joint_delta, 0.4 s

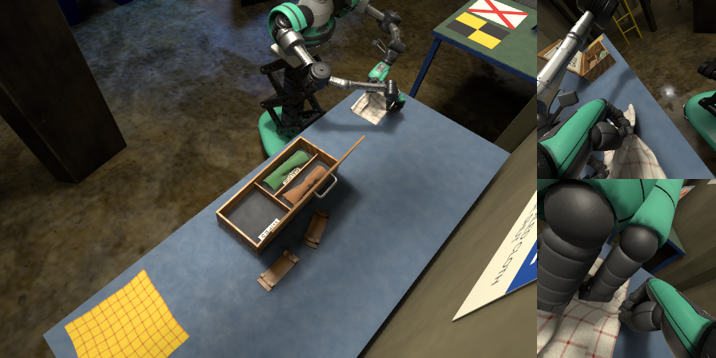R joints 81 17 -84 63 103 -57 -48, 562 45 842, -1 0 -100, 8 100 0, 0, tips 16 42 125, 22 52 126, 5 46 124, -12 47 121, -28 49 109. L joints 64 39 -59 107 87 -73 -30, 433 26 909, -4 1 -100, -3 100 1, 0, tips 12 -59 117, 20 -51 122, 3 -65 124, -12 -58 121, -27 -60 109. Torso joints 238. Base. Camera 1051 -1309 2069, -40 41 -82, 69 72 2

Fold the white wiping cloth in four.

R526501521496511458495500t505540476i497475488m500492494r500500500l501500500 L513507518507521484504500t508482488i499510495m501509497r500500500l500500500 B500500500
